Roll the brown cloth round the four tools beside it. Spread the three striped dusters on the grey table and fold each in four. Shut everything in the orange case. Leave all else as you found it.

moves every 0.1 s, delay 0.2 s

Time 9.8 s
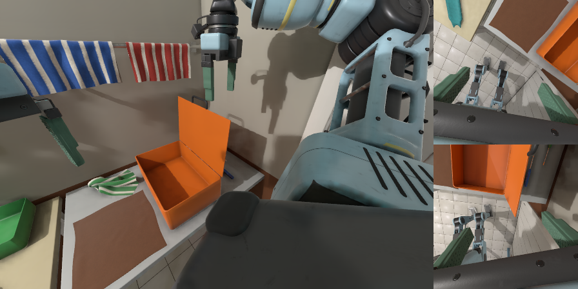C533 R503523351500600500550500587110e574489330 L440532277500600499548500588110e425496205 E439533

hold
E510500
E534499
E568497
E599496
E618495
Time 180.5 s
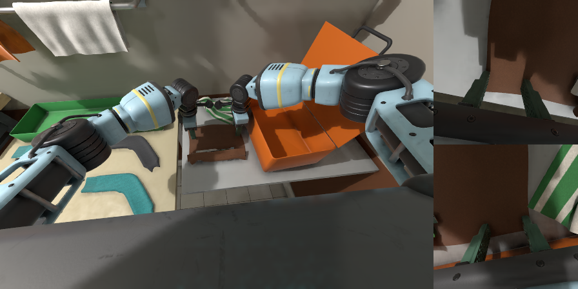C557 R523629355500600500487500599051e576541310 L473629351500600501513501401051e424563293 E494557

hold
L500504500500500500503
R500504500500500500495 L500504500500500500496
R500503499 L500504499
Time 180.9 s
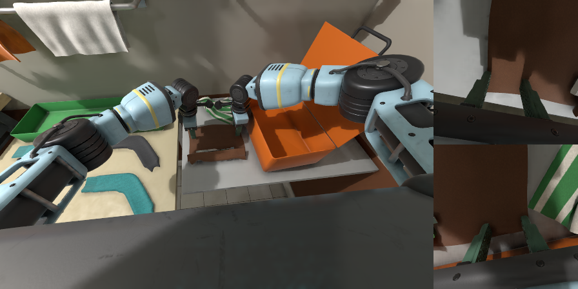C557 R523629355500600500487500599048e576541310 L473629351500600500513500401047e425563293 E494557

R500503498500500500494 L500504498500500500490
R500503498 L500504498
R501503498499500500494 L500504498500500500492
R501504498 L500504497
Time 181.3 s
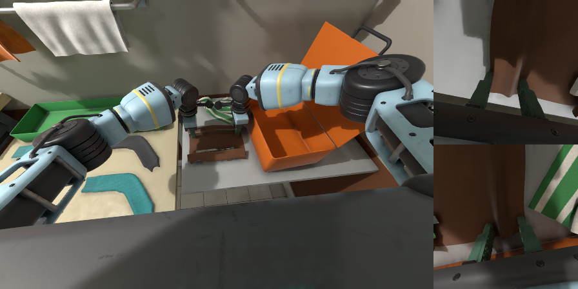C557 R523629355500600500488500599038e576541310 L473629351500600500513500401039e424563293 E494557

R501503498500500500495 L499504497500500500495
R501504497
R501504498500500500494 L500504498500500500494
R501503498 L500504497
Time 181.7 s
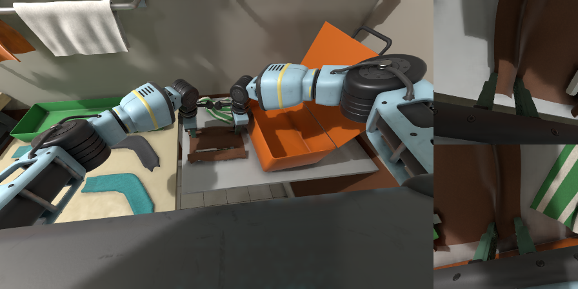C557 R523629354499600500488500599027e577541310 L473629350500600500513500401026e423564293 E494557

R502503498499500499494 L500504497499500500495
R502504497
R501504498500500500494 L500504498500500500494
R501504497 L500504497
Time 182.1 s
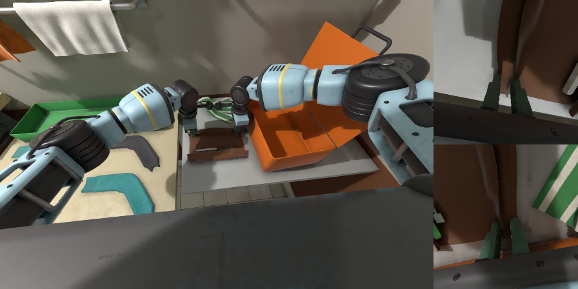C557 R523629353500600500488500599016e577540310 L474629349500600500513500401016e423564292 E494557

R501504497500500500496 L500504497500500500496
R501504497 L500504497
R501504497 L500504498
R501504497 L500505497499500501495
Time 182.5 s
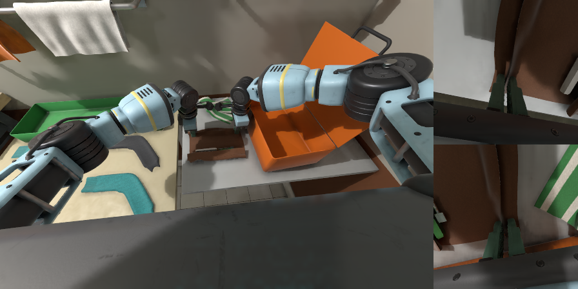C557 R523628352499600501488499599009e578540310 L474629348500600501513501401005e422564292 E494557

R501504497
L500504498
hold
hold
